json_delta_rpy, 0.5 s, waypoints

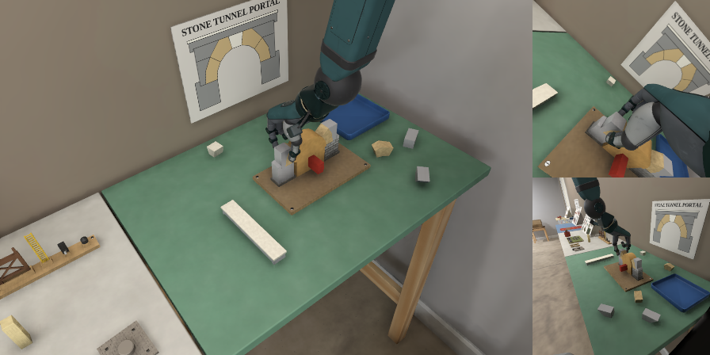R 526 -303 90, 4 1 -100, 80 -60 3, 23, tips 15 20 124, 15 73 126, 6 44 71. Base. Camera 360 356 655, 22 -69 -69, -97 -25 -5

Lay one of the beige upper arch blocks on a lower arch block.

{"arm": {"position": {"x": -0.4, "y": -1.0, "z": 10.4}, "rotation": {"roll": -0.1, "pitch": 0.0, "yaw": -0.1}, "grip": 0.23, "thumb": {"thumb_x": 0.1, "thumb_y": 0.6, "thumb_z": 0.0}, "index": {"index_x": 0.0, "index_y": -0.9, "index_z": 0.0}, "middle": {"middle_x": 0.0, "middle_y": -0.1, "middle_z": 3.5}}, "base": {"forward": 0.2, "left": 0.0, "turn_left": 0.0}}
